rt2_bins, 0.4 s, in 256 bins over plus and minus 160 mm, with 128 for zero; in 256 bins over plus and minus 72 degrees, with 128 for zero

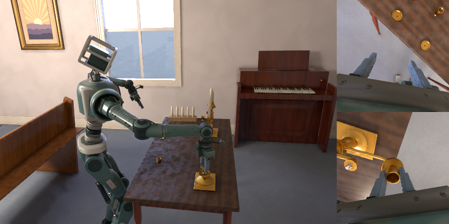R 451 -623 206, -1 0 -100, 1 -100 0, 29. L 378 387 237, 41 -1 -91, -1 -100 1, 73. Base. Camera -88 -1654 930, 31 89 -34, 94 -34 -3

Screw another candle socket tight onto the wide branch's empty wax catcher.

0 128 128 128 127 128 43 255 128 128 128 128 128 128 85 128 128 128
